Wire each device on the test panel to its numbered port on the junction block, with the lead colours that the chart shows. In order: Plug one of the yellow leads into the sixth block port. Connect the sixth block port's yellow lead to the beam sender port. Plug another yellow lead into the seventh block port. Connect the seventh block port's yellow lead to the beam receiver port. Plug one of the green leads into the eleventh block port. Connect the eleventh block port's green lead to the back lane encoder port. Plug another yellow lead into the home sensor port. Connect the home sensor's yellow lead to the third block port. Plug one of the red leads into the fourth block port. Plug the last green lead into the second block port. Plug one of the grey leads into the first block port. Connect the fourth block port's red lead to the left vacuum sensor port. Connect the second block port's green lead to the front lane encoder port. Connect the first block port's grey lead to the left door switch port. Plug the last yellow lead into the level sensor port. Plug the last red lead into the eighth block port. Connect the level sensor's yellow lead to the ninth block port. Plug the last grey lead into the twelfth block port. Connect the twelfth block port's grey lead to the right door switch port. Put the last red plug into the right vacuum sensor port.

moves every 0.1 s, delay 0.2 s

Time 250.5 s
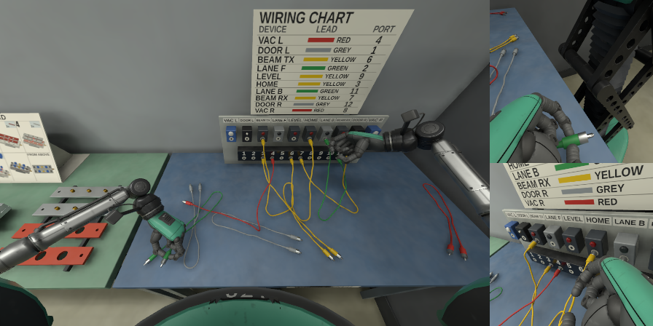C546 R572593349428565478475505597012t517528606i517566608m506544574r490541566l479539559e613574254 L444635284491583445400492504002t518466606i519443608m507455563r490457556l478458551e384572246 E500545

L518494514499474506500t502484491i503516489
L518495514499473505500t502485492i503515490
L518495514499473505500t502488494i503513492
L517494514498474505500t502486493i502514491
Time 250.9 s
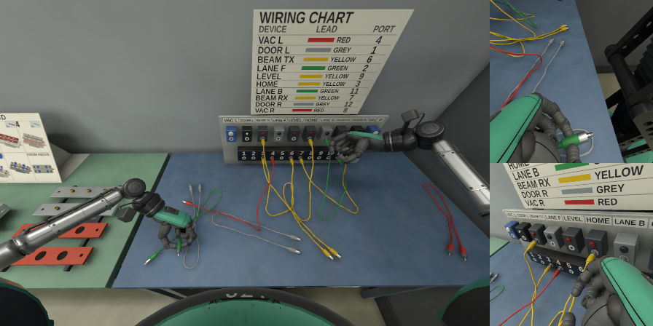C546 R572593349428565478475505597012t517528606i517566608m506544574r490541566l479539559e613574254 L452633290505582443407484467001t518466606i519443608m507455563r490457556l478458551e382570244 E500545

L518494513497474505500t502484492i503516490
L518495513497473504500t502483490i504517488
L518495514497473504500
L518494514496474504500
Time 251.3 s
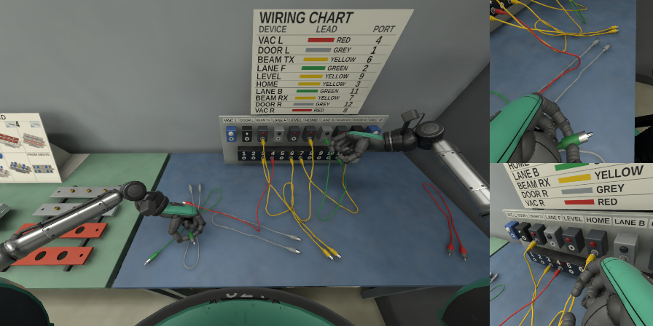C546 R572593349428565478475505597012t517528606i517566608m506544574r490541566l479539559e613574254 L460630296521581446427476436001t518466606i519443608m507455563r490457556l478458551e381569243 E500545

L518494513495474503500t502483491i504517489
L518495513495473503500
L518495513495473503500
L518494513495473502500
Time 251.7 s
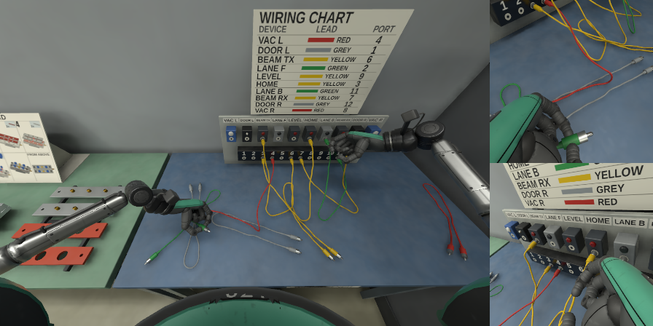C546 R572593349428565478475505597012t517528606i517566608m506544574r490541566l479539559e613574254 L468628302537580452457468415001t518465606i519443608m507455563r490457556l478458551e383572244 E500545

L518494512495473502500
L518495512495473502500
L519495512494474501500
L519495513494474500500
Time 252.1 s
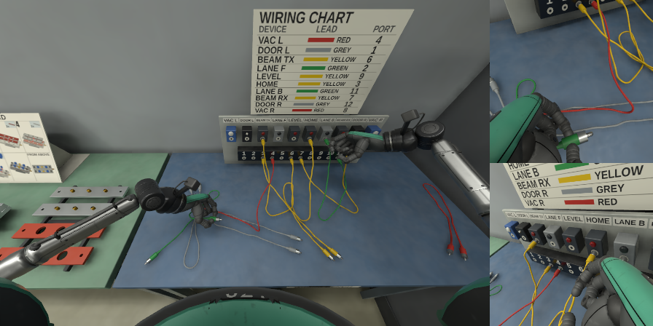C546 R572593349428565478475505597012t517528606i517566608m506544574r490541566l479539559e613574254 L477626308551578463493461408001t518465606i519443608m507455563r490457556l478458551e388579245 E500545

L519494512494473499500
L519494512495473499500
L519495512495474499500
L519495512495474499500
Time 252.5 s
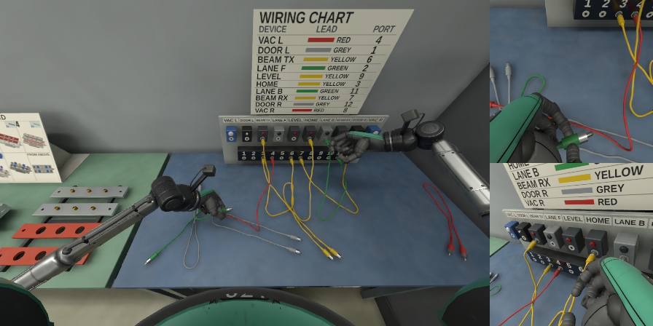C546 R572593349428565478475505597012t517528606i517566608m506544574r490541566l479539559e613574254 L485624314563575479527453416001t518465606i519443608m507455563r490457556l478458551e398588248 E500545

L519495511495473498500e531518510
L519495511495473497500
L519495512495474497500
L520495511496474496500t502485492i504516490
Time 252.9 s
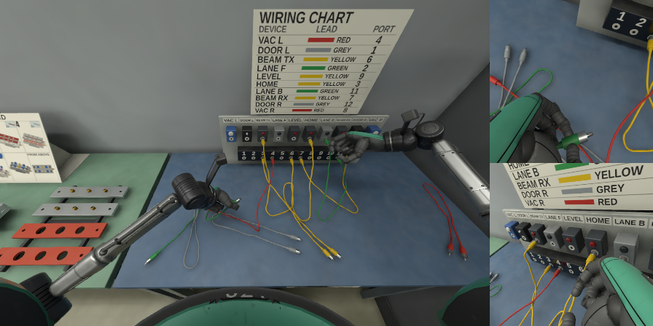C546 R572593349428565478475505597012t517528606i517566608m506544574r490541566l479539559e613574254 L493622320569572499555447435001t518465606i519443608m507455563r490457556l478458551e411596252 E500545

L520496511497473496500t501489495i503512493m500499499l500499499
L520499510497473496500t501493497i502509495r500499499
L519502510497474496500
L518507509498474495500e533506501
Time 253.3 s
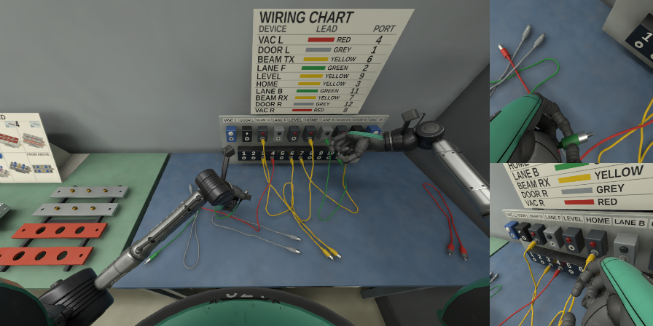C546 R572593349428565478475505597012t517528606i517566608m506544574r490541566l479539559e613574254 L501620326569569522571440463002t518466606i518443608m507455562r490457556l478458550e427601254 E500545

L516511510498474495500l500501501
L513512516499478496500
L510511523499482497500t500492496i501510494m500501501r500500501
L507507534500488497500t501490495i502512493
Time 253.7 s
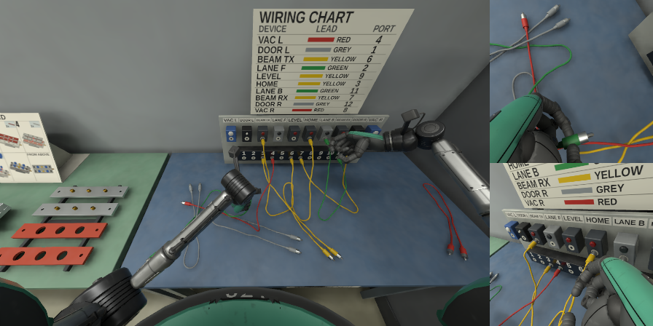C546 R572593349428565478475505597012t517528606i517566608m506544574r490541566l479539559e613574254 L508623331561565544575434493002t518466606i519443608m507454562r490456555l478458551e441603255 E500545

L504504543500493498500t501488494i503513492l501500500e517490524
L502502548t501486493i503515491e513486530
L500503548t502484492i504516490e512484530
L499506542t502483490i504517488e508483527
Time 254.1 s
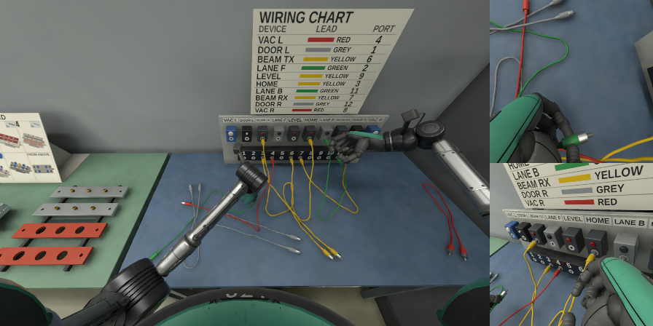C546 R572593349428565478475505597012t517528606i517566608m506544574r490541566l479539559e613574254 L510626347556563554573432505002t518466606i518443608m507455563r490456556l478458551e449600264 E500545

L499509536e501482527
L500512531e499482526
L499513528e499483523
L499508517e499488515
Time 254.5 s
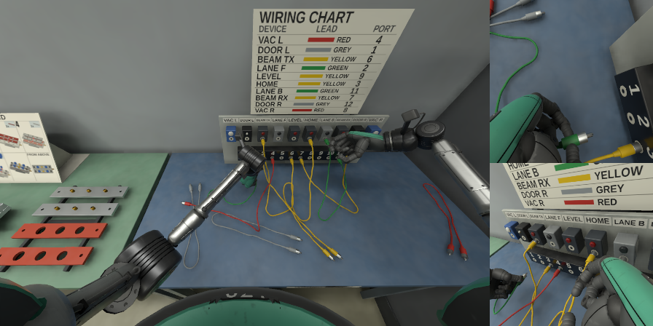C546 R572593349428565478475505597012t517528606i517566608m506544574r490541566l479539559e613574254 L510629364556563554573432505001t518466606i519443608m507455563r490456556l478458551e451592275 E500545

L499502506
L499499500t502485492i503516490
Lt502489495i503512493m500499499r500500499
Lt501493497i501509495
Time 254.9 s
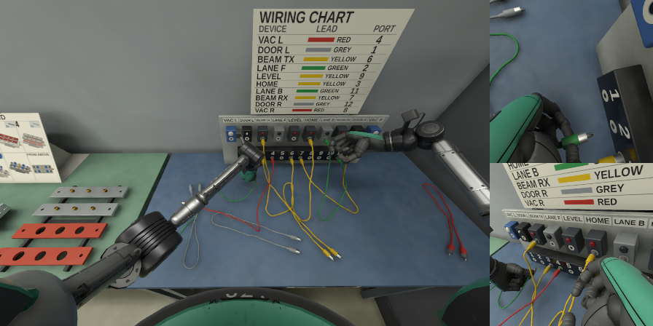C546 R572593349428565478475505597012t517528606i517566608m506544574r490541566l479539559e613574253 L510632370556563554573432505001t518466606i519443608m507455563r490456556l478458551e451589278 E500545

Li502509495
hold
L500501505
L499502513e501489513
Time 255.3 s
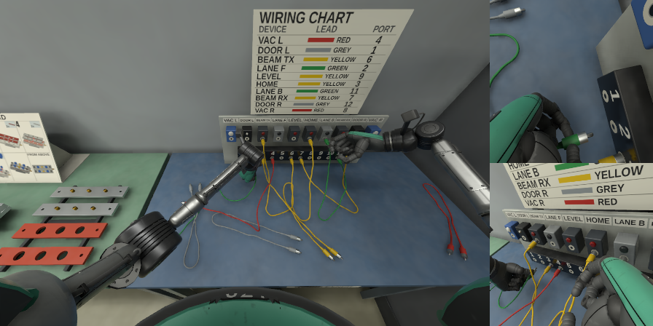C546 R572593349428565478475505597012t517528606i517566608m506544574r490541566l479539559e613574254 L510632370556563554573432505002t518466606i518443608m507454562r490456555l478458551e451589279 E500545

L499502517499501500500e500484517
L498501515t501491496i502510494m500501501e501486514
L499500510t501489495i502512493e501490509
L500500507t501491496i502510494e501492507
